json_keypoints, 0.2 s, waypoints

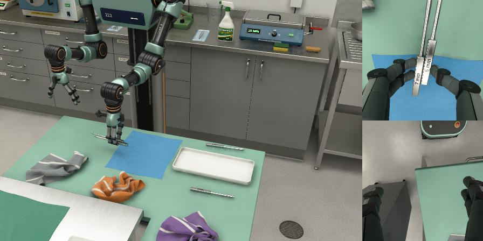R 400 -204 958, 0 0 -100, 0 100 0, 126, tips 0 -75 146, 12 74 147, -12 74 147. L 552 160 912, 0 -1 -100, -100 -4 0, 20, tips 0 19 145, 12 -17 146, -12 -19 146. Base. Camera 1711 871 1884, -79 -28 -55, -35 94 1
{"right": {"points": [400.2, -204.5, 1077.6, 399.9, -277.5, 957.5, 399.9, -131.4, 957.6], "thumb": [0.0, -74.9, 145.6], "index": [11.5, 73.6, 146.7], "middle": [-11.5, 73.6, 146.7]}, "left": {"points": [551.8, 160.7, 1031.8, 531.9, 159.2, 911.7, 572.2, 160.9, 911.8], "thumb": [0.0, 19.4, 145.1], "index": [11.5, -16.9, 146.3], "middle": [-11.5, -19.2, 146.1]}, "base": [0.0, 0.0, 0.000]}

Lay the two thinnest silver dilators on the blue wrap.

{"right": {"points": [399.9, -204.6, 1077.7, 399.6, -277.5, 957.6, 399.6, -131.4, 957.8]}, "left": {"points": [551.5, 160.9, 1032.4, 539.2, 159.6, 912.4, 564.5, 160.7, 912.5], "thumb": [0.0, -0.7, 136.9], "index": [11.5, 0.0, 139.4], "middle": [-11.5, -2.3, 140.1]}, "base": [4.5, 6.4, 0.000]}
